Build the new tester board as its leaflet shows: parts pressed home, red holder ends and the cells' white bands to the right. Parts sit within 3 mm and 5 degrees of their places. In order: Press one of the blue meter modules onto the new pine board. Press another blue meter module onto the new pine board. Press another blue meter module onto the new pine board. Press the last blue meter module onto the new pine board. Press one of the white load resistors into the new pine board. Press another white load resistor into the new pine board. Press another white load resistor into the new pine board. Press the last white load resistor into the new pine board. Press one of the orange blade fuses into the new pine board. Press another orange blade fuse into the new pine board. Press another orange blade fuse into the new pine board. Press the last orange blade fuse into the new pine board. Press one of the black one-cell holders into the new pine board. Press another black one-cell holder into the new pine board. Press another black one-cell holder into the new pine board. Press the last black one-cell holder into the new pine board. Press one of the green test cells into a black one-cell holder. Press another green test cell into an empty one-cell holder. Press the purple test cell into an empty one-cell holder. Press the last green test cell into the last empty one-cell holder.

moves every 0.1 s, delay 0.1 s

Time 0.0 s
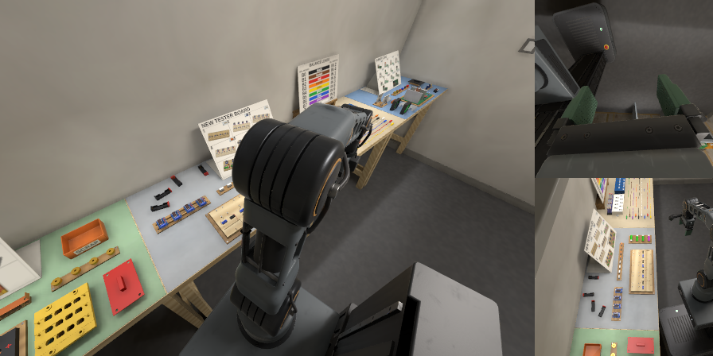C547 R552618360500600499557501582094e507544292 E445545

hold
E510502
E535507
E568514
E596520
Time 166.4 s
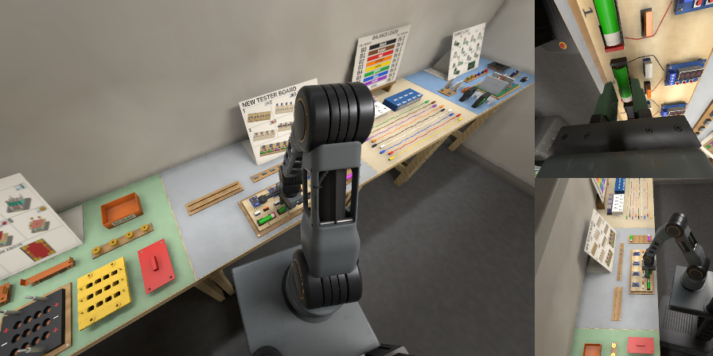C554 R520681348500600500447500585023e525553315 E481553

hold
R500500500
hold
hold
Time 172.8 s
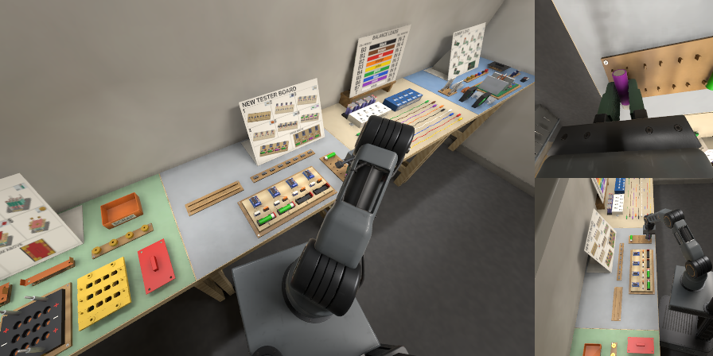C554 R596685392500600500447500585016e564582335 E481553

R471481484
R463492479
R460498478
R460499477499500500500
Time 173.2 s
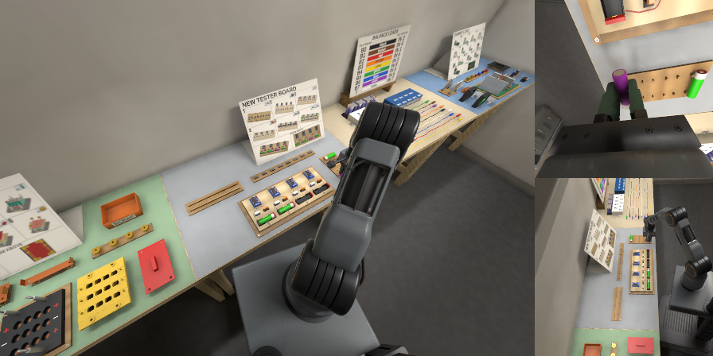C554 R582678385500600500447500585016e558570329 E481553

R460500477
R460501477
R460500477
R460500477
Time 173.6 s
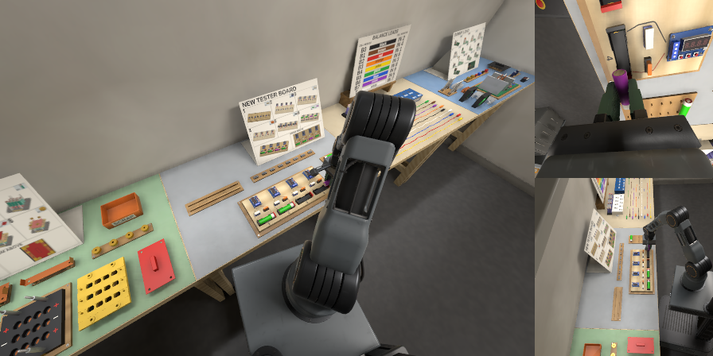C554 R565678374500600500447500585016e549562325 E481553

R460500477
R460501478
R464502480
R469503482
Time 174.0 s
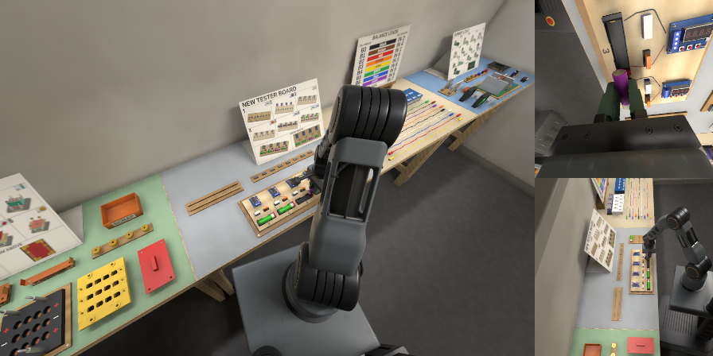C554 R548678365501600500447500585016e541556320 E481553

R478506487
R487507493
R495505498
hold
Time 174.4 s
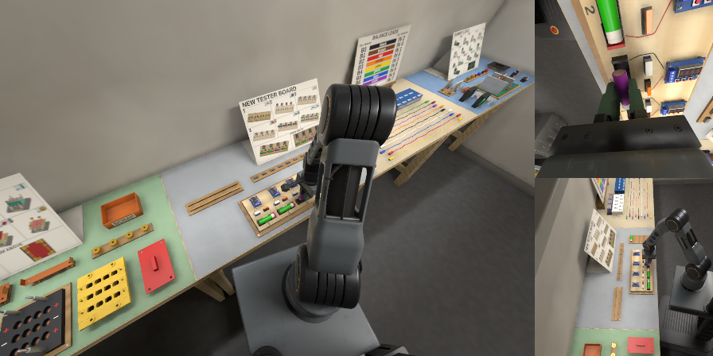C554 R540680360500600500447500585016e536555319 E481553

hold
R500502501
R500505501
R500507501
R500507501
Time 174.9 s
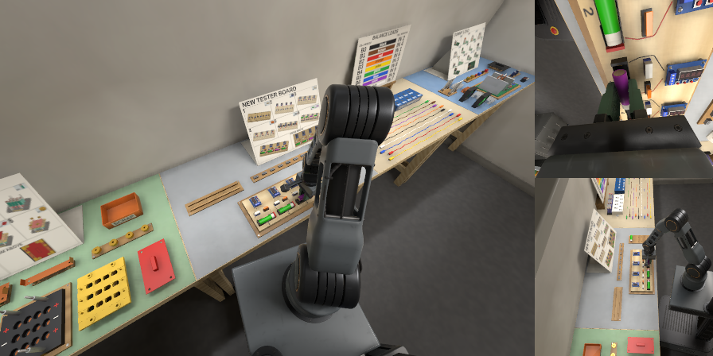C554 R540682360500600500447500585016e536556321 E481553

R500506500
R500505500
R500504500
R500503500500500500510
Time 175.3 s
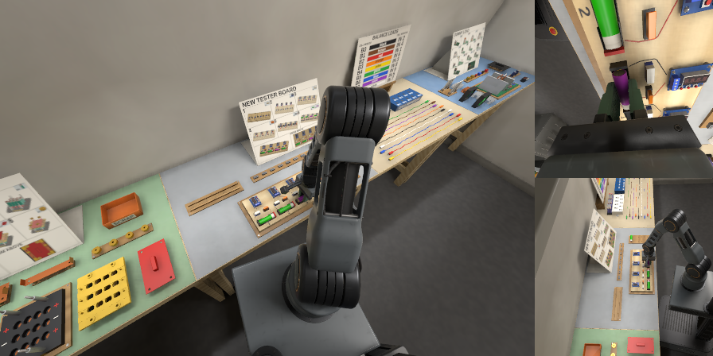C554 R540684360500600500447500585016e536558323 E481553

R500502500500500500507
hold
hold
hold
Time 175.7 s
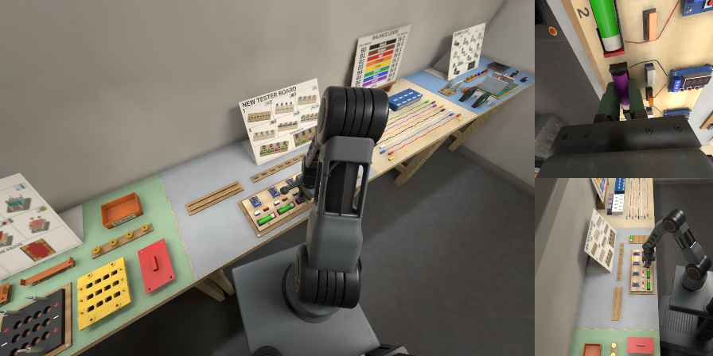C554 R539685360500600500447500585016e536558323 E481553

hold
R500498500
R500492500
R500487500
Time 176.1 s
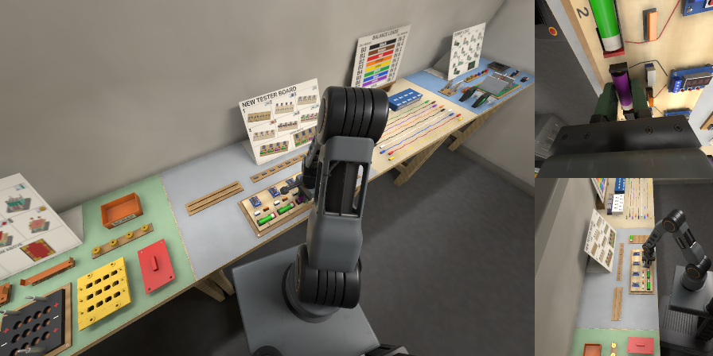C554 R539685360500600500447500585023e536558323 E481553

R500491500
R500497500
hold
R500500500500500500483
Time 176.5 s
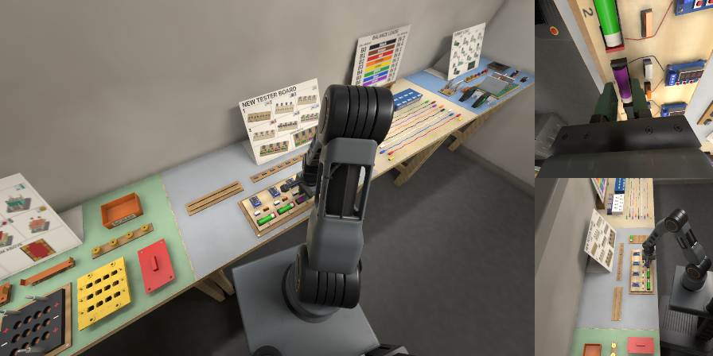C554 R539681360500600500447500585023e536556321 E481553

hold
hold
hold
hold
hold
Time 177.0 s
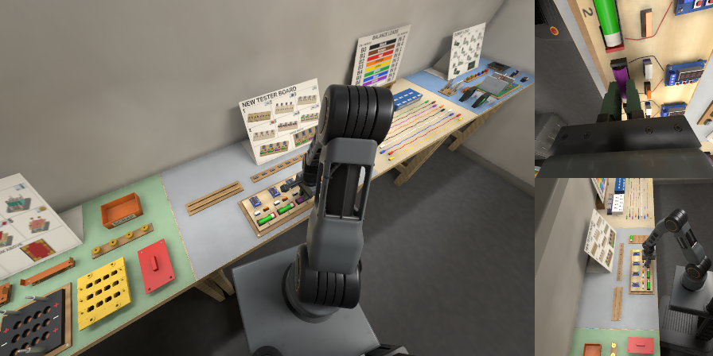C554 R539681360500600500447500585007e536556321 E481553

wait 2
R500501500
R500504500
R500507500
R500508500
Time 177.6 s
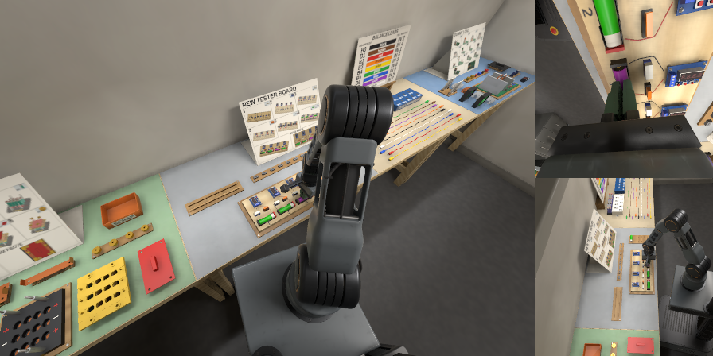C554 R539682360500600500447500585003e536557321 E481553

R500507500
hold
R500501500500500500505
R500499500
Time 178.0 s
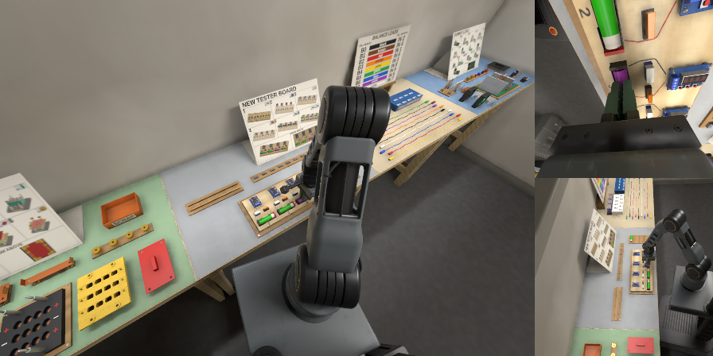C554 R539684360500600500447500585003e536558323 E481553

R500497500
hold
hold
hold
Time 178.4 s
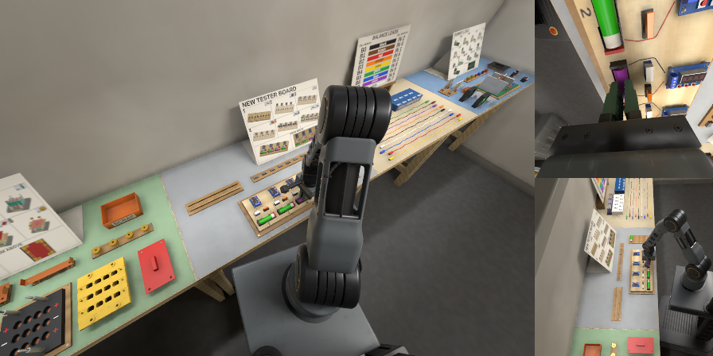C554 R539683360500600500447500585007e536557322 E481553

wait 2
R502492502500500500521
R504486507
R511488518
R518495530
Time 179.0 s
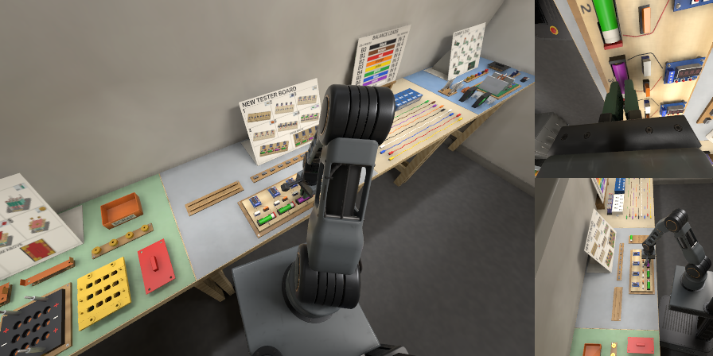C554 R540680361500600500447500585007e536556320 E481553

R524499539
R526500542
R527500544
R527499544
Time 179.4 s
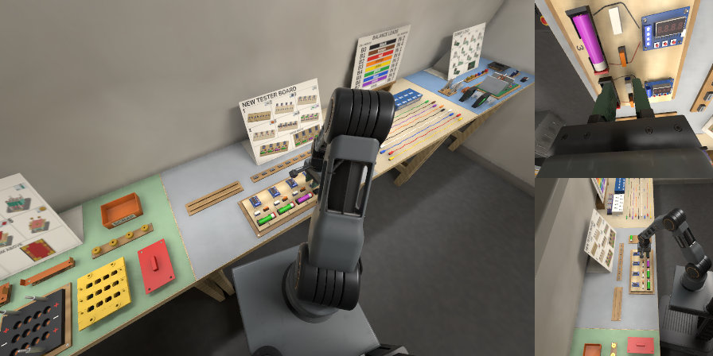C554 R550679377500600499447501585028e541561326 E481553

R527499544
R527499544
R527500544
R527500544
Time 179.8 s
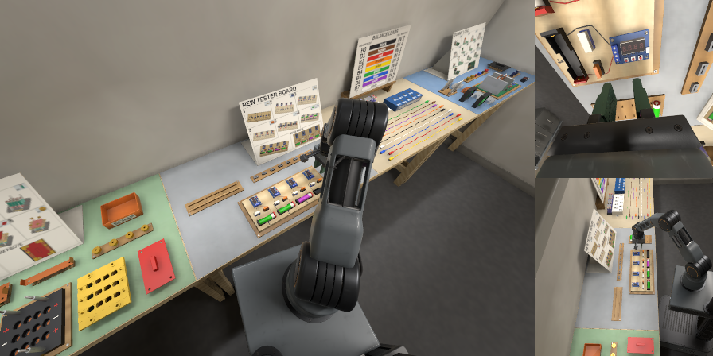C554 R561679396500600499447501585028e546572335 E481553

R527500543
R526502543501500500500
R522507537
R517513528
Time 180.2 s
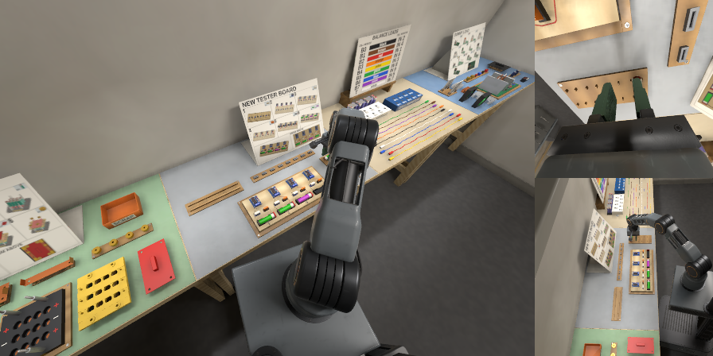C554 R573679415500600499447501585028e552589343 E481553

R510515517
R504514508
R501508503
hold
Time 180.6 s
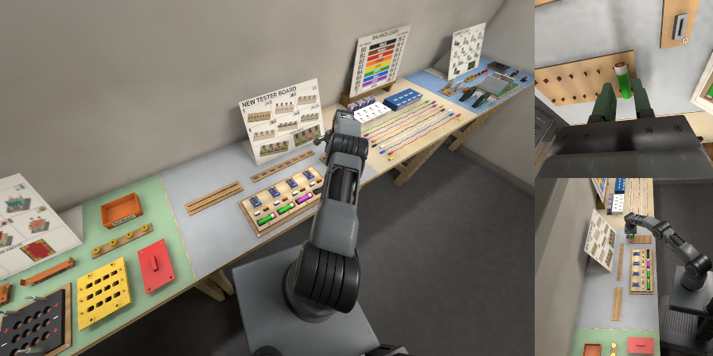C554 R578685423500600499447500585028e554605348 E481553

hold
hold
R500505499500503500500
R500510499500506500500
R501512499500505500500
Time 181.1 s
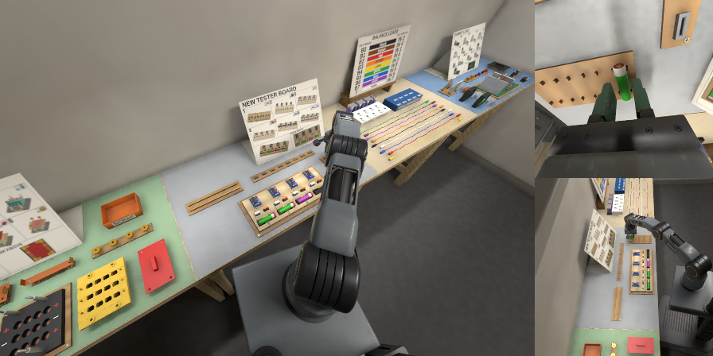C554 R578686423500600500449500586028e554606348 E481553

R501508500
R500505500
R499503500500500500472
hold
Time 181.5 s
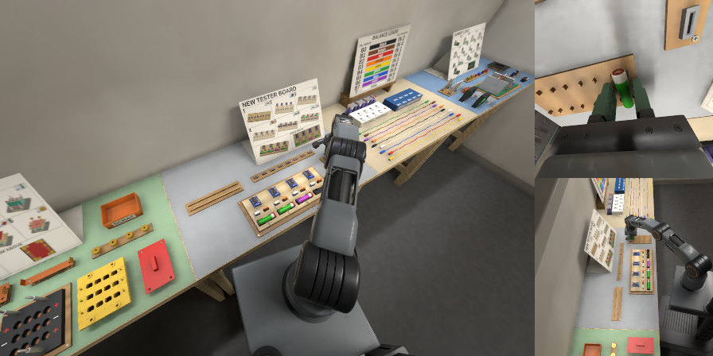C554 R578690423500600500453500588028e554608348 E481553

hold
R500500500
hold
hold
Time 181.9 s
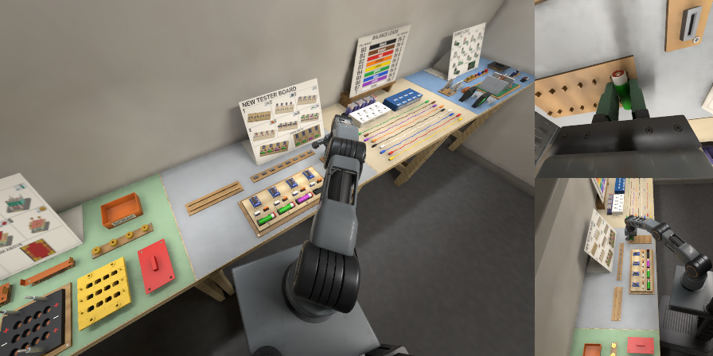C554 R578690423500600500452500588018e554608348 E481553

R500499500
R500491500
R500481500500503500500
R499475496501510500500
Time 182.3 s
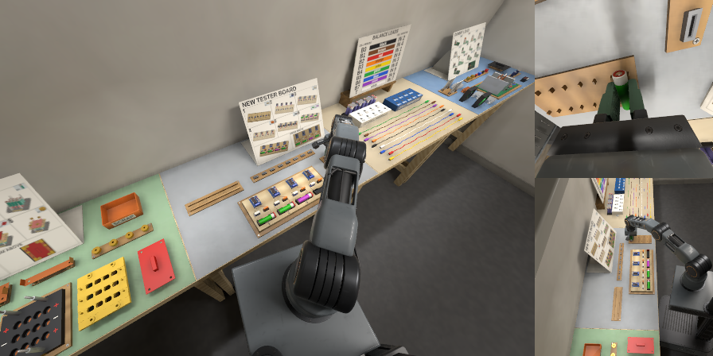C554 R578689423500600500452500587017e554607348 E481553

R497478492500517500500
R495483487499527500500
R493487483499535500500
R492492480500539500500
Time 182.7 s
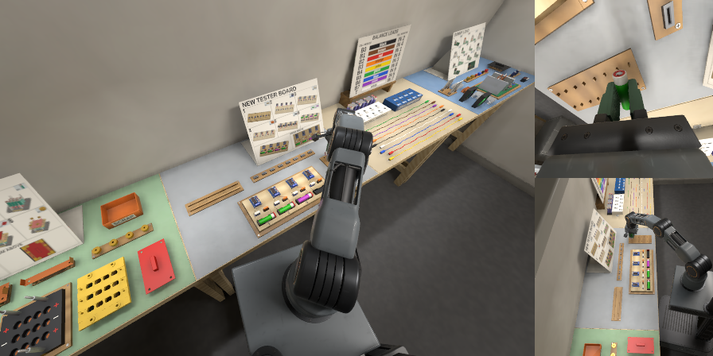C554 R577680420500600500476500597016e553596346 E481553

R492496478500539500500
R492499478500539501500
R492499478500539501500
R492500478499540500500
